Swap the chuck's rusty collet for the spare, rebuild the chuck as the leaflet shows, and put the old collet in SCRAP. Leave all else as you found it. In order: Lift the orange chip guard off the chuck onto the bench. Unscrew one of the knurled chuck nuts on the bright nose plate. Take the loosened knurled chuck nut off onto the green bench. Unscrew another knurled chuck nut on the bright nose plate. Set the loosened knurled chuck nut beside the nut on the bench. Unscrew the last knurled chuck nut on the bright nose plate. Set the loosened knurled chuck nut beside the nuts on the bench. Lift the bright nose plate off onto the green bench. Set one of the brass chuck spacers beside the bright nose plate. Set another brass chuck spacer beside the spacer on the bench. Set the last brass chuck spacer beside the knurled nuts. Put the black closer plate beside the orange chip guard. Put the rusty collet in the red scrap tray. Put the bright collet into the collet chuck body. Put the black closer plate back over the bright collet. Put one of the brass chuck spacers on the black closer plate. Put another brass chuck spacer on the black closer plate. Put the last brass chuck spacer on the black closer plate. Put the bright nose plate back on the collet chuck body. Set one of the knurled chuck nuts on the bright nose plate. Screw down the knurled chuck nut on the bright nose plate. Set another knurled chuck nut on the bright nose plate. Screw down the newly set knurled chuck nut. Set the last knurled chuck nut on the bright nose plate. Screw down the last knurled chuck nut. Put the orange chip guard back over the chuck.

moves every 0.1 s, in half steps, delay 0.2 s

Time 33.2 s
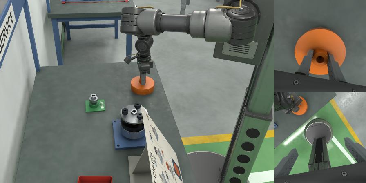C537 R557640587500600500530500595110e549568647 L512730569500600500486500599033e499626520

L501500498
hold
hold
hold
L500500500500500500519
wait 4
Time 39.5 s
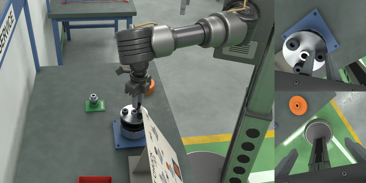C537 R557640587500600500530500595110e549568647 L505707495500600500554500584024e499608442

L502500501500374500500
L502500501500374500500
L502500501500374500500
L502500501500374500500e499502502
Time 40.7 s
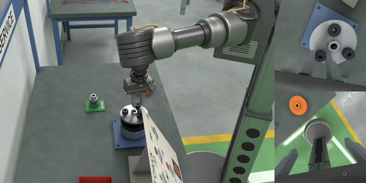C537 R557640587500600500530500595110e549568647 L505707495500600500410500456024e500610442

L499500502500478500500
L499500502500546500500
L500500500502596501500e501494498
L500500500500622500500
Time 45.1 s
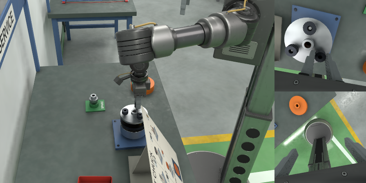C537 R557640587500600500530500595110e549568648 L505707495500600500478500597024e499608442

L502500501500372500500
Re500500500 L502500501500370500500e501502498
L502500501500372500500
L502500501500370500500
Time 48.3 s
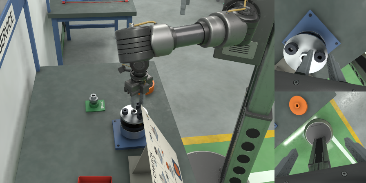C537 R557640587500600500530500595110e549568648 L505707495500600499583501556033e499607443

L500500500500628500500
L500500500501628498500
L500500500501628498500e501496498
L500500500500630500500
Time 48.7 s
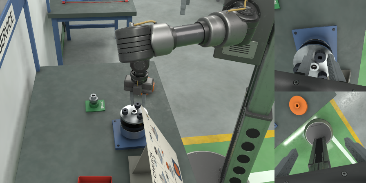C537 R557640587500600500530500595110e549568647 L505707495499600500596500471033e499607443

L500500500500620500484
L500500500500578500500
L500500500500522500500e499492502
L500500500500454500500
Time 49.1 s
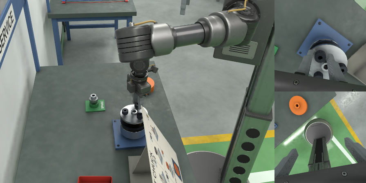C537 R557640587500600500530500595110e549568647 L505707495500600500549500413033e499607443

L500498500500404500500
L502500501500378500500
L500500500500372500500e501504498
L500500500500370500500
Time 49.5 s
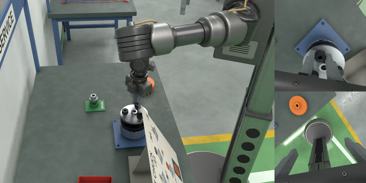C537 R557640587500600500530500595110e549568648 L505707495500600500572500431025e499606443

L500500500500370500500
Re500500500 L500500500500370500500e500500500
L502500501500372500500
L502500501500372500500
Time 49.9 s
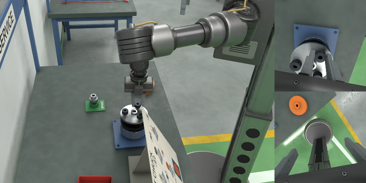C537 R557640587500600500530500595110e549568648 L505707495500600500599500513025e499607443

L502500501500372500500
Re500500500 L502500501500370500500e499500502
L502500501500370500500
L502500501500370500500
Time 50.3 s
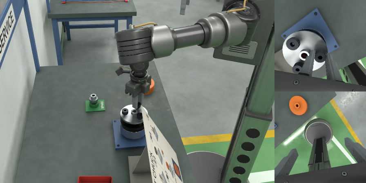C537 R557640587500600500530500595110e549568648 L505707495500600500552500585025e499608442

L502500501500372500500
Re500500500 L502500501500370500500e500500500
L502500501500372500500
L502500501500372500500
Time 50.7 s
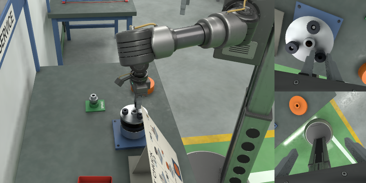C537 R557640587500600500530500595110e549568648 L505707495500600500466500594025e499609442

L502500501500372500500
Re500500500 L501500503500372500500e500500500
L501500503500370500500
L501500503500370500500
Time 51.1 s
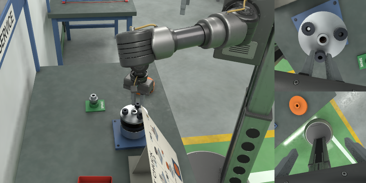C537 R557640587500600500530500595110e549568648 L505707495500600500406500534025e500609442

Re500500500 L501500503500372500500e502502496
L501500503500370500500
L501500503500378500514
L501500503500422500508
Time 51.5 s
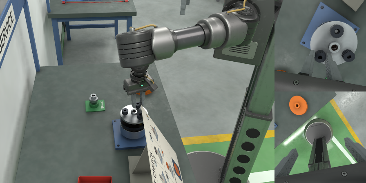C537 R557640586500600500530500595110e549568647 L505707495500600500415500448025e500610442

L501500503500480500500
L500500500500546500500e499496502
L500498500500596500500
L500498500502624501500
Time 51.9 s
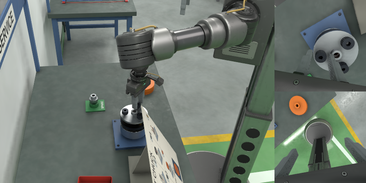C537 R557640587500600500530500595110e549568647 L505707495500600500445500417036e500610442

Re498500499 L500500500500630500500e500494500
L501502498500628500500
L500500500500628500500
L500500500500630500500e499496502
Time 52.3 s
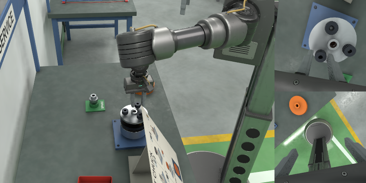C537 R557640587500600500530500595110e549568648 L505707495500600500401500487033e500610441

L500500500500630500500
L500500500500630500500
L500500500500628500500e498496504
L500500500500628500500
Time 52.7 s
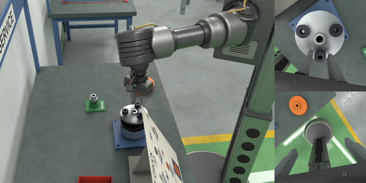C537 R557640587500600500530500595110e549568647 L505707495500600500428500569033e499609442

L500498500500628500500
L502498501500630500500e498494504
L502500501500630500500
L500500500500628500500
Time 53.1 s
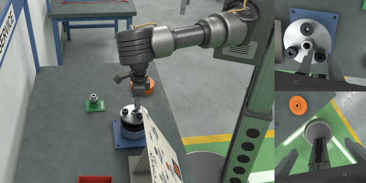C537 R557640587500600500530500595110e549568648 L505707495500600500497500600033e499608442

L500500500500628500500e499496502
L500500500502628501500
L500500500500630500500
L501500498500628500500e500494500
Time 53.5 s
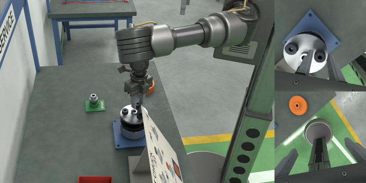C537 R557640587500600500530500595110e549568647 L505707495500600499583500556033e499608443

L500500500500628500500
L500500500500628500500
L499500502500628500500e499496502
L500500500500628500500
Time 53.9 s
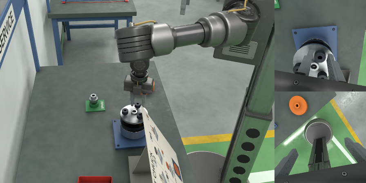C537 R557640587500600500530500595110e549568647 L505707495500600500596500471033e499607443

L500500500500622500500
L500500500500580500500
L500500500500534500500
hold
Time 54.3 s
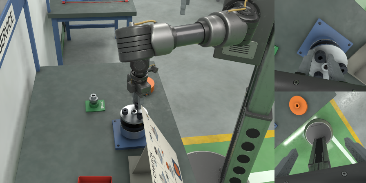C537 R557640587500600500530500595110e549568647 L505707495499600500549500413033e499606443

hold
L500500500500498500484
L500500500500488500500
L500498500500446500500e499494502
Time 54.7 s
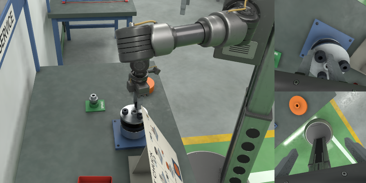C537 R557640587500600500530500595110e549568647 L505707495500600500536500407033e499607443

L500498500500402500500
L500498500500378500500
Re502500501 L500498500500372500500e501502498
L500498500500372500500
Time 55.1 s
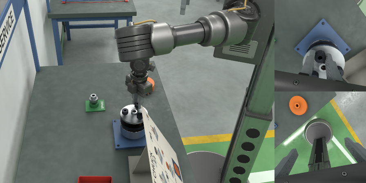C537 R557640587500600500530500595110e548568647 L505707495500600500573500431024e499606443

L500498500500372500500
Re502500501 L500498500500370500500e500500500
L502498501500370500500
L502498501500370500500
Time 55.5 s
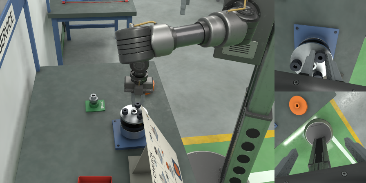C537 R557640587500600500530500595110e549568647 L505707495500600500600500501024e499607443

Re501500498 L502498501500370500500e501502498
L502498501500372500500
L502498501500370500500
Re500500500 L502498501500372500500e501500498
